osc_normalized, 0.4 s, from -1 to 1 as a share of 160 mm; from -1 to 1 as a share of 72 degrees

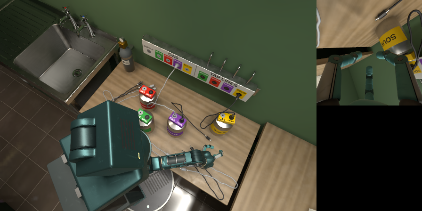R 478 -143 152, 82 3 -57, 46 54 70, 42, tips 0 -29 152, 25 14 152, -26 15 152. Base. Camera 105 -143 1293, 20 35 -91, 84 -54 -2

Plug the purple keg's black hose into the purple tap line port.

[0.136, 0.210, -0.147, -0.228, 0.113, 0.379, 0.44, 0.000, 0.000, 0.000, 0.000, 0.000, 0.000, 0.000, 0.000, 0.000, 0.000, 0.000, 0.000]
